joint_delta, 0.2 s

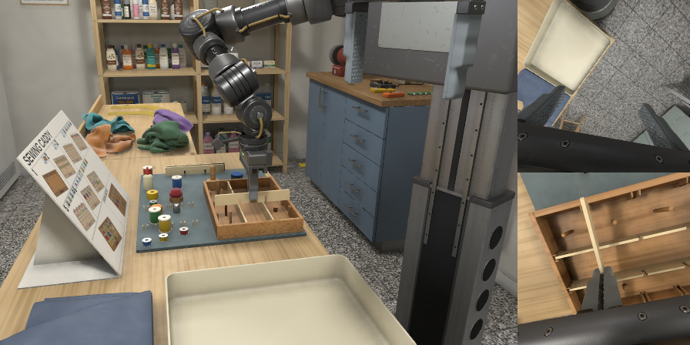R joints 69 48 -112 125 -66 -32 7, 323 -299 83, 0 0 -100, -41 -91 0, 3. L joints 127 27 -119 98 -75 30 156, 539 246 445, 0 0 -100, 0 100 0, 110. Torso joints 877. Base. Camera 928 524 505, -57 -75 -34, -80 60 1

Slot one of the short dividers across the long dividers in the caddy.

R487489501485509493493497 L500500500501500500501500
